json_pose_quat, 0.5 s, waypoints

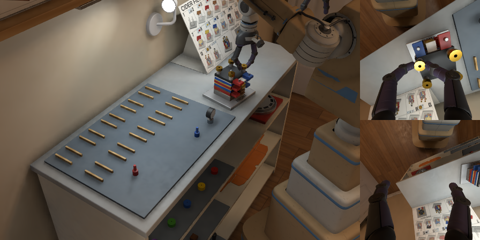R 387 -135 267, 0 0 -100, 0 100 0, 126, tips 0 -74 146, 0 74 147. L 405 167 130, 0 0 -100, 2 100 0, 17, tips 0 17 145, 0 -17 146. Base. Camera -550 1035 871, 67 -41 -62, -52 -85 0
{"right": {"position": [0.387, -0.135, 0.267], "rotation": [0.001, 0.000, -1.000, 0.001], "gripper": 0.126, "thumb": [0.000, -0.074, 0.146], "index": [0.000, 0.074, 0.147]}, "left": {"position": [0.405, 0.167, 0.130], "rotation": [0.002, 0.012, 1.000, 0.001], "gripper": 0.017, "thumb": [0.000, 0.017, 0.145], "index": [0.000, -0.017, 0.146]}, "base": [0.000, 0.000, 0.000]}

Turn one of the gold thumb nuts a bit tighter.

{"right": {"position": [0.387, -0.134, 0.267]}, "left": {"position": [0.404, 0.167, 0.131], "rotation": [0.001, 0.330, 0.944, -0.001], "gripper": 0.002, "thumb": [0.000, -0.003, 0.136], "index": [0.000, 0.013, 0.131]}}
